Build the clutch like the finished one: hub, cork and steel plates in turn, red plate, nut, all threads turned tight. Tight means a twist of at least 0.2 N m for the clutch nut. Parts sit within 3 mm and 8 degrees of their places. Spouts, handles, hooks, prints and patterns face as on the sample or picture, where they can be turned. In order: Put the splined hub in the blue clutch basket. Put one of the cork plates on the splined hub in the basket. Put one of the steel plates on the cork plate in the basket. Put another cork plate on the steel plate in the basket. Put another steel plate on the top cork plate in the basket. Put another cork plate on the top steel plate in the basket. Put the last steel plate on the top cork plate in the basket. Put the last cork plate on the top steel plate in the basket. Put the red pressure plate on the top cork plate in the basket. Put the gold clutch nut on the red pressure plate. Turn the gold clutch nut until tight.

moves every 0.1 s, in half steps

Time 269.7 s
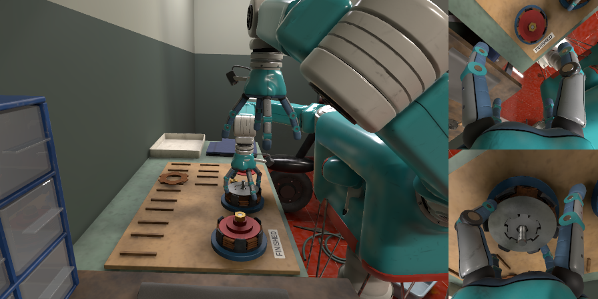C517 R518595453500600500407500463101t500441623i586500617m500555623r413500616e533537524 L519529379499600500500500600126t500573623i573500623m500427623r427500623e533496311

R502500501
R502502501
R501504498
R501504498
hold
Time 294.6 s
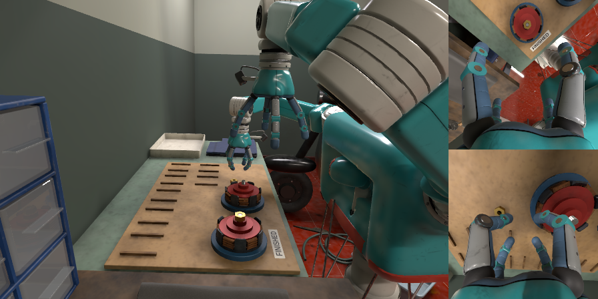C517 R516583477500600501434501425049t500469622i531500623m500531623r468500623e554534537 L524529381499600500502500600126t500573623i573500623m500427623r427500623e535496312

R498500525500462500500
R498504525500462500500
R496504526500462500500
R497508524500464500500
R498510525500464500500
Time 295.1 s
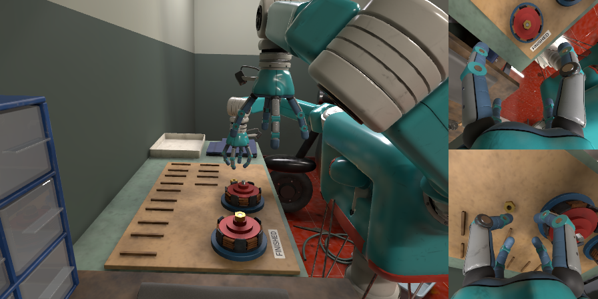C517 R514585484500600501467501406049t500469622i531500623m500531623r468500623e559534540 L524529381499600500502500600126t500573623i573500623m500427623r427500623e535496312

R499510523500462500500
R499514521500462500500
R498516518499464502500e511498505
R499518516500462500500
R500522514500462500500
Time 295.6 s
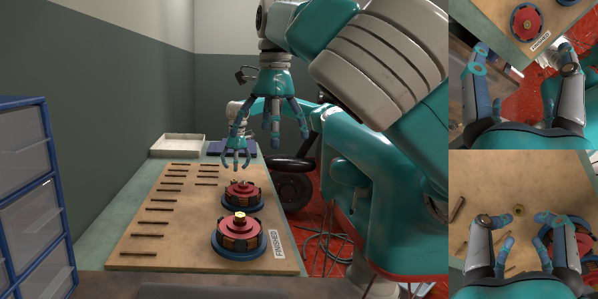C517 R514589489500600500501500400049t500469622i531500623m500531623r468500623e562535542 L524529381499600500502500600126t500573623i573500623m500427623r427500623e535496312

R500528512500464500500
R498534511500470500500
R500540507500478500500
R502532504
R502520501499496502500
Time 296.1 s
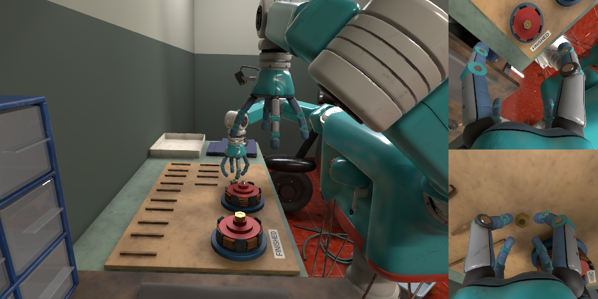C517 R513599492501600500524500403049t500469622i531500623m500531623r468500623e563539543 L524529381499600500502500600126t500573623i573500623m500427623r427500623e535496312

hold
R503500499
hold
hold
hold
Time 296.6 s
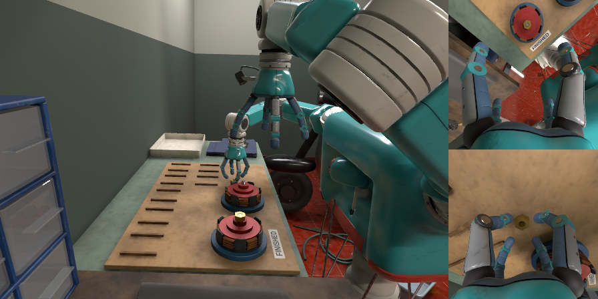C517 R513600492500600500525500403049t500469622i531500623m500531623r468500623e563539543 L524529381499600500502500600126t500573623i573500623m500427623r427500623e535496312

R502504501502502501500t500503500i496500500m500496500r505500500
R501512503503502499500
R502516504t500503501m500496501
R501516503502500501500t500503500i496500500m500496500r505500500
R502514501502500501500t500504500i496500500m500496500r505500500
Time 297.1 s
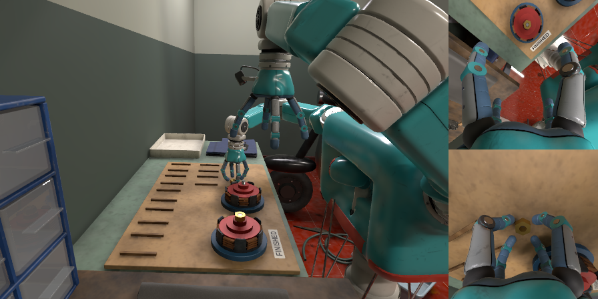C517 R513603492500600501524501403042t500472623i528500623m500528623r473500623e563541543 L524529381499600500502500600126t500573623i573500623m500427623r427500623e535496312

R503510499t500505500m500495500
Ri496500500m500496500r505500500
Rt500504500i496500500m500496500r505500500
Rt500504500m500495500r505500500
Rt500504500i496500500r505500500
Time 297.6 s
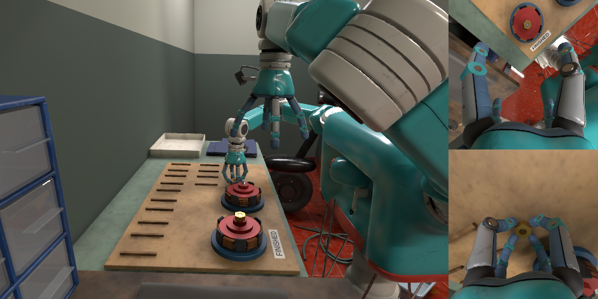C517 R513605492500600502524502403029t500479623i522500623m500521623r480500623e563542543 L524529381499600500502500600126t500573623i573500623m500427623r427500623e535496312

Rt500504500i496500500m500495500r505500500
Rt500504500m500495500r505500500
Rt500505498i493500497m500492497r509500496
Rt500518490i475500486m500475485r526500484
Rt500528481i463500471m500462469r538500468
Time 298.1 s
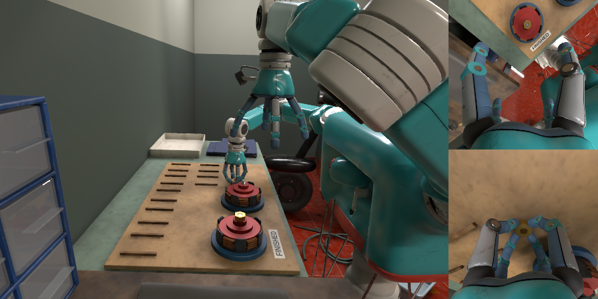C517 R513605492500600502524502403022t500482623i519500622m500518623r483500623e563542543 L524529381499600500502500600126t500573623i573500623m500427623r427500623e535496312

Rt500530477i460500465m500460463r540500462
R503488499i461500467m500461465r540500464
R503476499t500529478r539500464
R501456498500492500500
R502440494500484500500t500528479
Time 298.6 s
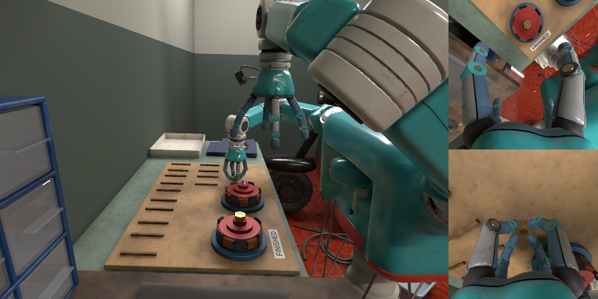C517 R514601492500600502526502403020t500483622i518500622m500517622r484500622e563540543 L524529381499600500502500600126t500573623i573500623m500427623r427500623e535496312

R501434487500474500500
R503438481500468500500
R504444472500464500500
R505448465500462500500
R506456457500464500500
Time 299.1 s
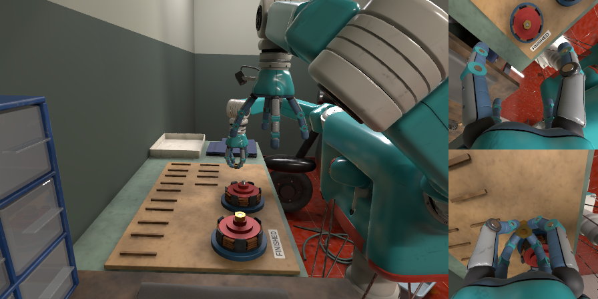C517 R514585486500600502553502415020t500483622i518500622m500517622r484500622e560535541 L524529381499600500502500600126t500573623i573500623m500427623r427500623e535496312

R508466450498464499500
R509474444498462499500e464494475 Le501500498
R511480443500462500500
R510486440500464500500
R510492440500464500500
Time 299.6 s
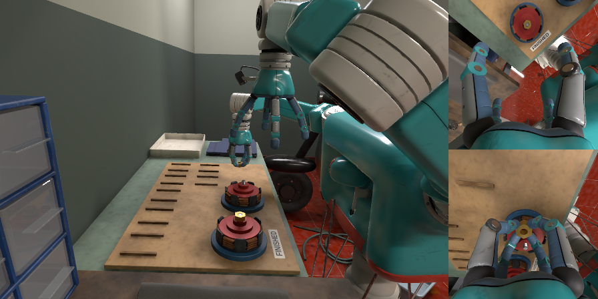C517 R516579472500600501578501438020t500483622i518500622m500517622r484500622e550534534 L524529381499600500502500600126t500573623i573500623m500427623r427500623e535496312

R510496440500464500500
R510496440498464499500
R511496443498470499500
R509498449500480500500
R508498462500490500500
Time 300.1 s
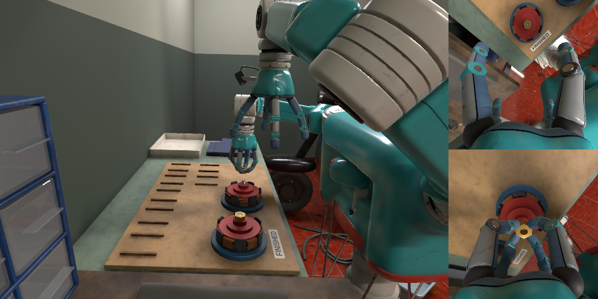C517 R518579456500600501593500463020t500483622i518500622m500517622r484500622e539536524 L524529381499600500502500600126t500573623i573500623m500427623r427500623e535496312

R505498477500496500500
hold
R501496498
hold
hold
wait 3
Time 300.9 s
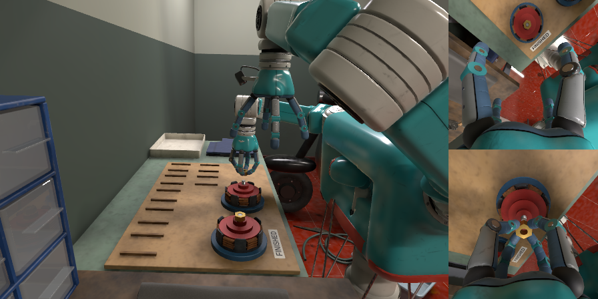C517 R519579453500600501593500464020t500483622i518500622m500517622r484500622e538536521 L524529381499600500502500600126t500573623i573500623m500427623r427500623e535496312

R503504499
R503512499
R501520498499500502500
R500522500
R502518501
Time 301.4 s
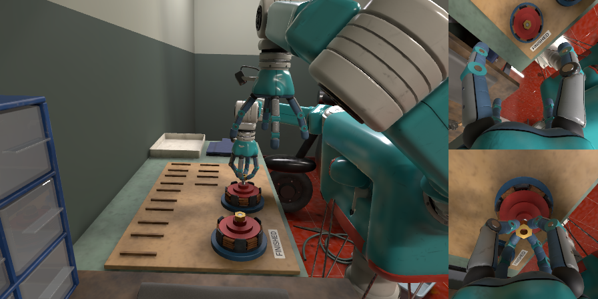C517 R518584453500600501593501464020t500483622i518500622m500517622r484500622e538539522 L524529381499600500502500600126t500573623i573500623m500427623r427500623e535496312

R503510499
R503506499
R503508499
R502508501
R500506500
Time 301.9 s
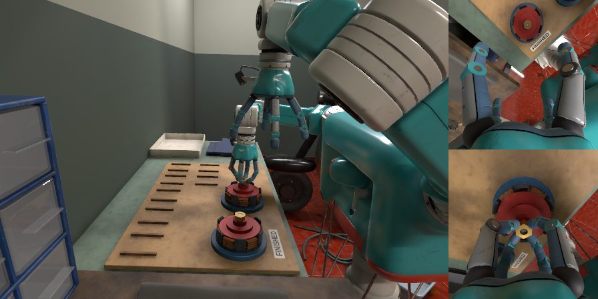C517 R518587453500600501593501464020t500483622i518500622m500517622r484500622e538541522 L524529381499600500502500600126t500573623i573500623m500427623r427500623e535496312

hold
hold
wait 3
R500500500500522500500
R500500500500546500500
R500500500500574500500e500494500
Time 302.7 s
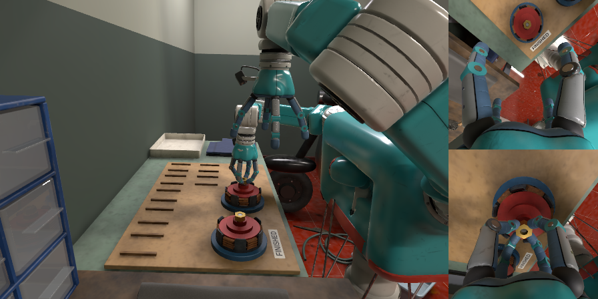C517 R518587453499600501587501450020t500483622i518500622m500517622r484500622e538541522 L524529381499600500502500600126t500573623i573500623m500427623r427500623e535496312

R500500500500596500500
R499500502498606499500
R501500503498606499500
R501500503500608500500
R501500503500608500500e502492501
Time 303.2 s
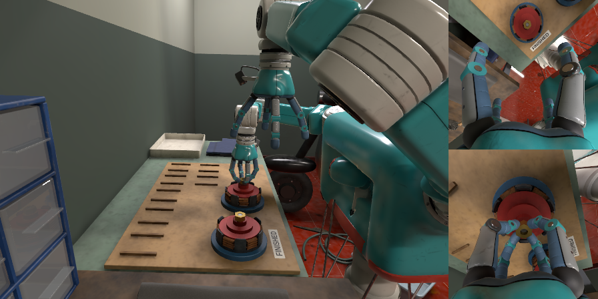C517 R518587454499600501512501401020t500483622i518500622m500517622r484500622e538539522 L524529381499600500502500600126t500573623i573500623m500427623r427500623e535496312

R501500503500608500500
R501500503498608499500
R501500503498606499500
R502500504500608500500
R502500504501608498500
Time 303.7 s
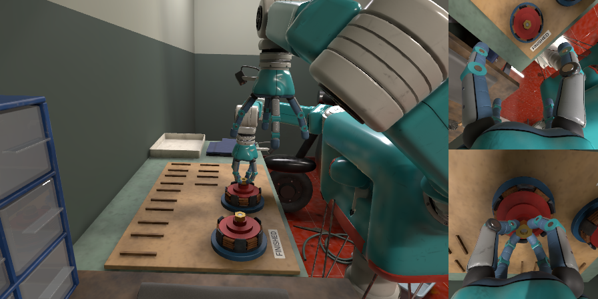C517 R519587454499600500432500427020t500483622i518500622m500517622r484500622e539538523 L524529381499600500502500600126t500573623i573500623m500427623r427500623e535496312

R502500504500608500500e501492498
R503500502500606500500
R503500502500608500500
R503500502498608499500
R503500502498606499500
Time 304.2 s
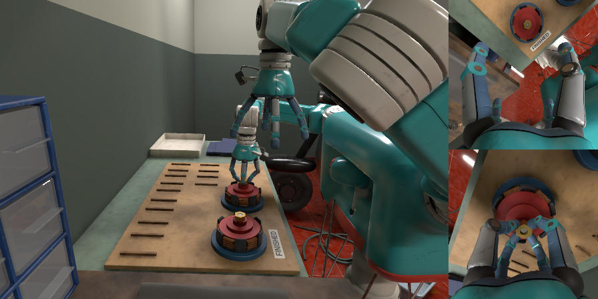C517 R519587454499600500403499525020t500483622i518500622m500517622r484500622e539537523 L524529381499600500502500600126t500573623i573500623m500427623r427500623e535496312

R503500502500608500500e502492504
R503500502501608498500
R504500500501608498500r539500465
R504500500500604500500
R504500500500586500500
